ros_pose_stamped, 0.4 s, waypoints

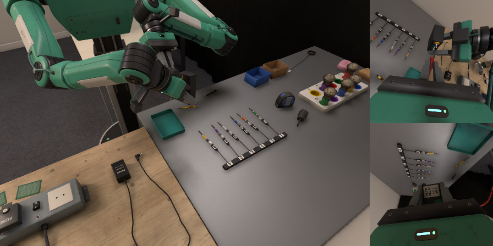R 646 206 220, -17 59 -79, -87 -47 -16, 43. L 555 183 268, 75 10 -66, 39 -86 32, 10. Camera 1120 52 630, -66 21 -72, 32 95 -2
right_pose: {position: {x: 0.6459, y: 0.2055, z: 0.2203}, orientation: {x: -0.825, y: 0.463, z: 0.231, w: 0.225}}
right_gripper: {position: 0.0434}
left_pose: {position: {x: 0.5546, y: 0.1833, z: 0.2677}, orientation: {x: 0.873, y: 0.255, z: 0.410, w: 0.064}}
left_gripper: {position: 0.0104}

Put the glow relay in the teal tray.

right_pose: {position: {x: 0.6421, y: 0.2068, z: 0.2243}, orientation: {x: -0.819, y: 0.470, z: 0.242, w: 0.225}}
right_gripper: {position: 0.0336}
left_pose: {position: {x: 0.5553, y: 0.1852, z: 0.2677}, orientation: {x: 0.876, y: 0.251, z: 0.408, w: 0.065}}
left_gripper: {position: 0.0000}
